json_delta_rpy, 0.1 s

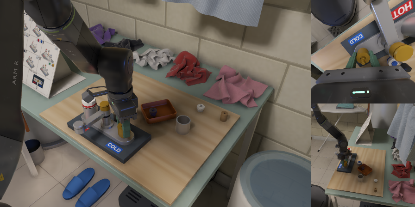R 488 166 75, 0 0 -100, 38 93 0, 37. Base. Camera 119 -284 619, 59 52 -61, 66 -75 1

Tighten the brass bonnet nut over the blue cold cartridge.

{"arm": {"position": {"x": -0.4, "y": -0.4, "z": -0.2}, "rotation": {"roll": 0.0, "pitch": 0.0, "yaw": -10.8}, "grip": 0.20}}
